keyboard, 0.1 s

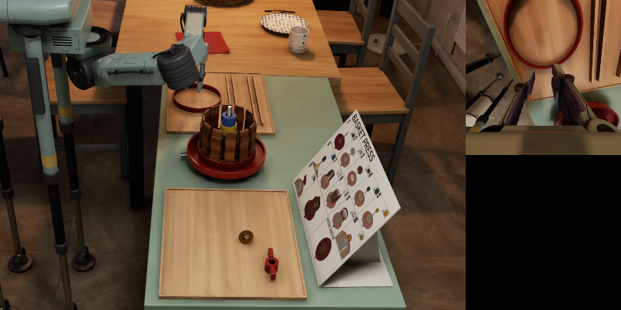R -61 1074 1862, 0 100 0, 98 0 -18, 31. Base. Camera 1187, 4 59 81, 100 -7 0

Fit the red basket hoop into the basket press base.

> a14 f11 w19 e1
